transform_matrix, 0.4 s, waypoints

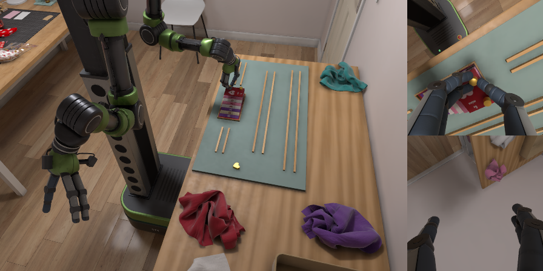R 119 -688 355, 16 -74 -65, 90 -16 41, 126, tips 0 -75 146, 12 74 147, -12 74 147. L 365 206 71, -1 0 -100, 58 81 -1, 5, tips 0 11 145, 12 -12 146, -12 -10 146. Base. Camera 547 -933 985, -19 64 -74, 97 24 -4
right matrix: 0.409 0.898 0.160 0.119 0.652 -0.165 -0.740 -0.688 -0.638 0.408 -0.653 0.355; gripper: 0.126; thumb: 0.000 -0.075 0.146; index: 0.012 0.074 0.147; middle: -0.012 0.074 0.147
left matrix: -0.814 0.581 -0.014 0.365 0.581 0.814 -0.004 0.206 0.009 -0.011 -1.000 0.071; gripper: 0.005; thumb: 0.000 0.011 0.145; index: 0.012 -0.012 0.146; middle: -0.012 -0.010 0.146
base: 0.000 0.000 0.000

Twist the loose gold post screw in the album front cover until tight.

right matrix: 0.411 0.897 0.161 0.119 0.656 -0.168 -0.736 -0.688 -0.633 0.408 -0.657 0.355
left matrix: -0.102 0.995 -0.005 0.366 0.995 0.102 0.000 0.204 0.000 -0.005 -1.000 0.072; gripper: 0.000; thumb: 0.000 0.008 0.144; index: 0.012 -0.009 0.145; middle: -0.012 -0.007 0.145
